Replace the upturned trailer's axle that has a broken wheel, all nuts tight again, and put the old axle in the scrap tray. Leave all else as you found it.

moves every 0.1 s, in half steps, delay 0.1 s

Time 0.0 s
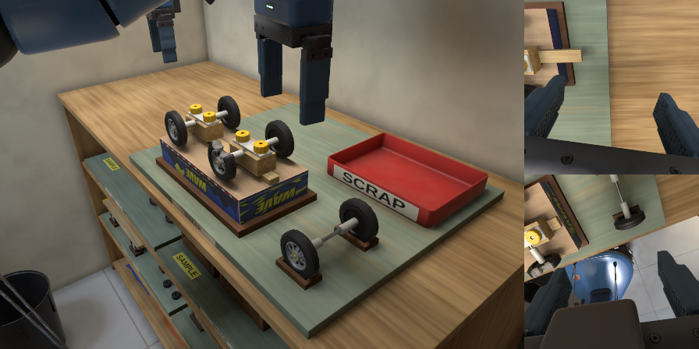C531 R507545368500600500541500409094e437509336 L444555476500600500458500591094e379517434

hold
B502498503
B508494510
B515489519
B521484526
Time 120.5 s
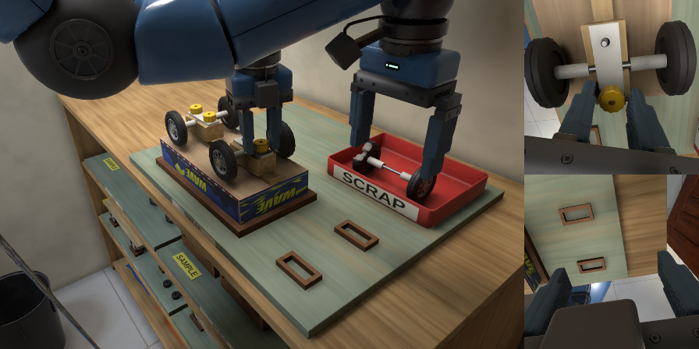C531 R538559359500600500560500420094e463514333 L497576401500600500586500552035e418505404

L500498500500392500500
L500500500500392500500
L500500500500394500500
L500498500498394499500
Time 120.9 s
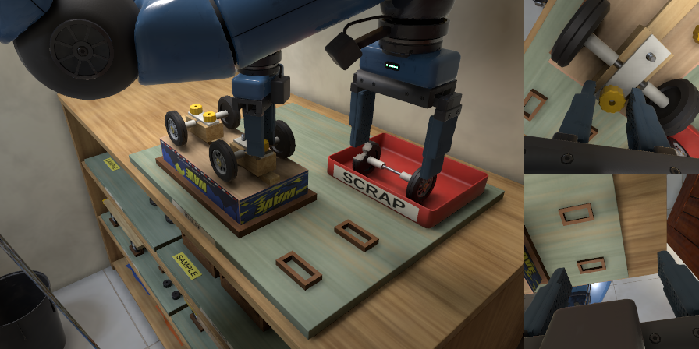C531 R538559359500600500560500420094e463514333 L497576401500600500520500598035e418504404

L498498499498392499500
L497500501500392500500
L500500500500392500500
L500500500500392500500
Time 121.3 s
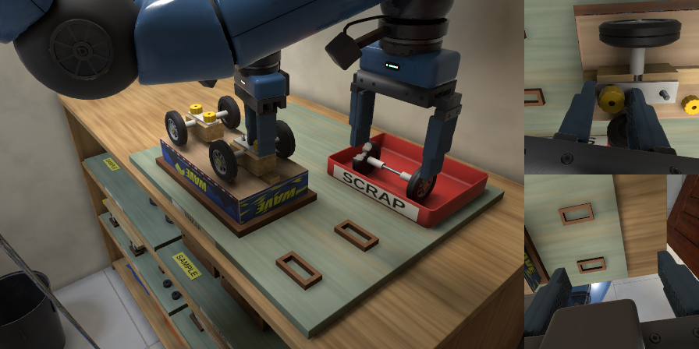C531 R538559359500600500560500420094e463514333 L497576401500600500442500582035e418505404

L500500500500392500500
L500500500500392500500
L500498500500392500500
L498498499500392500500
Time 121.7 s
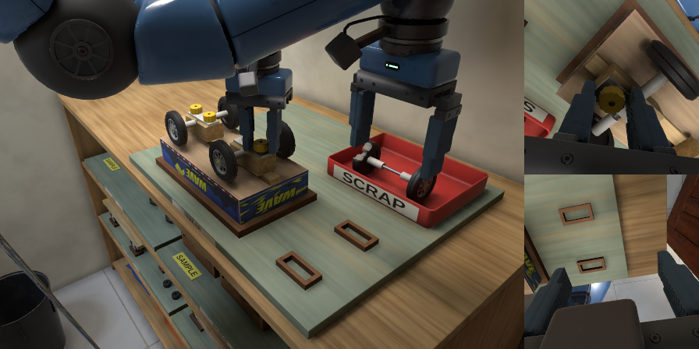C531 R538559359500600500560500420094e463514333 L497576401500600500401500513035e418505404

L500498500501392498500
L500500500501392498500
L500500500498392499500
L498500499498394499500
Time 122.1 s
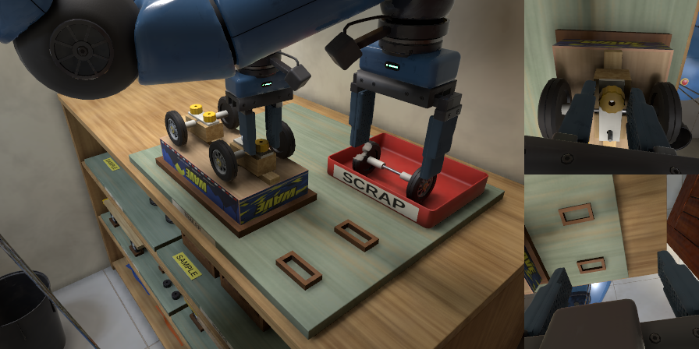C531 R538559359500600500560500420094e463514333 L497576401500600500423501436035e418505404

L498500499500400500500
L500500500500438500500
L500500500500478500500
hold
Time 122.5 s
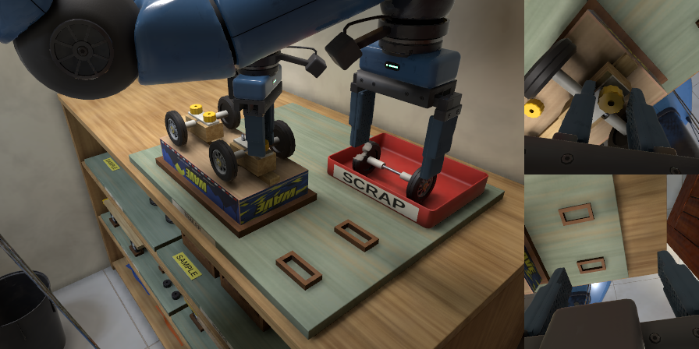C531 R538559359500600500560500420094e463514333 L497576401500600500471500404035e418505404

L500498500500500500486
hold
hold
hold
